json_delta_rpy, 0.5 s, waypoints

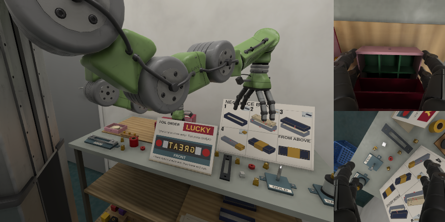R 635 36 280, 0 0 -100, 0 100 0, 126, tips 18 -74 147, 18 74 147, -18 74 147, -18 -74 147. L 474 428 44, 0 0 -100, -64 -77 0, 117, tips 18 67 147, 18 -66 147, -18 -66 147, -18 66 147. Base. Camera 142 -448 456, 27 92 -28, 96 -28 1

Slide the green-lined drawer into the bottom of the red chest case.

{"right": {"position": {"x": 0.5, "y": 0.0, "z": -0.2}, "rotation": {"roll": 0.0, "pitch": -0.1, "yaw": 0.0}}, "left": {"position": {"x": -1.2, "y": 1.7, "z": -0.1}, "rotation": {"roll": 0.1, "pitch": 0.1, "yaw": 0.0}, "grip": 0.95, "thumb": {"thumb_x": 0.0, "thumb_y": 1.6, "thumb_z": -0.2}, "index": {"index_x": 0.0, "index_y": -1.3, "index_z": -0.1}, "middle": {"middle_x": 0.0, "middle_y": -1.2, "middle_z": -0.1}, "ring": {"ring_x": 0.0, "ring_y": 1.6, "ring_z": -0.2}}}
